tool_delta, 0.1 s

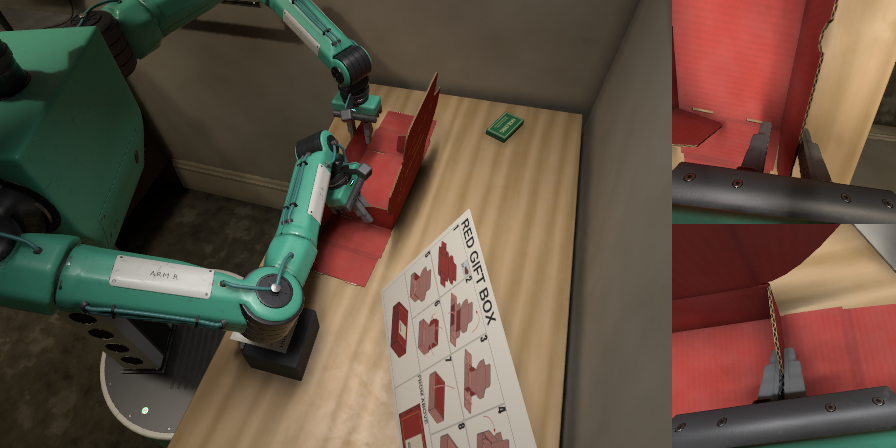R 1 870 669, 47 86 -19, -36 0 -93, 3. L -6 843 906, 6 100 -2, -92 7 38, 30. Base. Camera 905, -7 80 60, 100 8 0

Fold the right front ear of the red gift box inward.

R500500501500500500502 L493495494507499493540 B500500500
